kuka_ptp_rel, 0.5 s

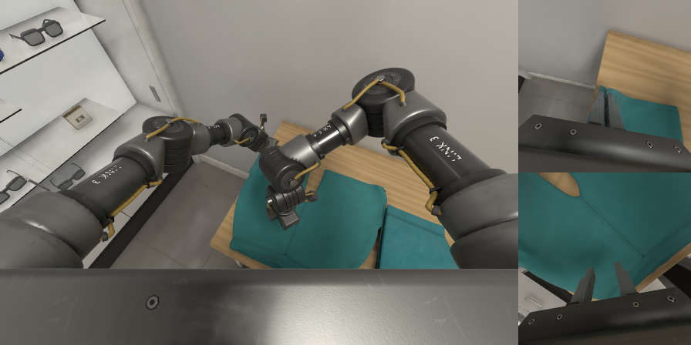R joints 82 1 -119 117 -71 -24 87, 349 -68 115, 8 -3 -100, -88 -47 -6, 36. L joints 67 -4 -108 45 -27 -20 -73, 697 -40 72, 55 -27 -79, -43 -90 0, 4. Torso joints 876. Base. Head 0 58. Camera 119 1 758, 53 0 -85, 0 -100 0

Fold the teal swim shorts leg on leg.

R: PTP_REL {A1 -3.19, A2 -9.12, A3 -1.47, A4 -6.61, A5 0.35, A6 0.53, A7 -11.28}
L: PTP_REL {A1 0.06, A2 0.17, A3 0.03, A4 0.25, A5 0.01, A6 -0.04, A7 0.04}
L: GRIP(0.0)
